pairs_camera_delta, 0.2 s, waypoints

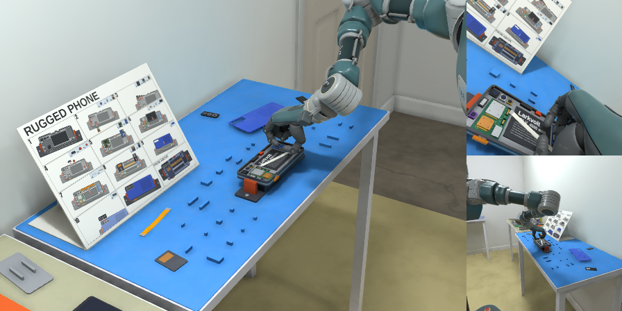R 113 -14 1477, -12 80 59, -78 -45 44, 4, tips 17 33 106, 18 61 108, 6 44 74, -10 40 66, -21 39 60. Base. Camera 799, -3 -86 -50

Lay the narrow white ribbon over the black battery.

position x=-3 y=+0 z=-6 rotation rx=+1.7 ry=-0.2 rz=+0.9 grip=-1 thumb thumb_x=+0 thumb_y=+0 thumb_z=-1 index index_x=+0 index_y=-1 index_z=+0 middle middle_x=+0 middle_y=+0 middle_z=+0 little little_x=+0 little_y=+0 little_z=+0 | base forward=+0 left=+0 turn_left=+0.0
